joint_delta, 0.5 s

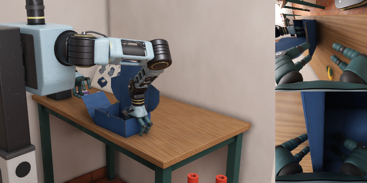R joints 86 27 -124 90 -94 54 159, 454 -123 6, 0 1 -100, 6 100 1, 58, tips 19 -38 120, 19 36 120, -19 37 120, -19 -37 120. L joints 59 61 -80 71 136 -72 -104, 478 274 107, -5 -78 -62, 3 62 -78, 52, tips 18 34 118, 19 -34 120, -19 -33 119, -19 34 120. Torso joints 751. Base. Camera -605 -1077 611, 71 64 -28, 67 -74 0

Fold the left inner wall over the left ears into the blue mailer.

R497494497494498503501498t500500500i500498501m500502501r500500500 L476457483544457593542502t500501499i500499497m500498499r500501497 B500500500
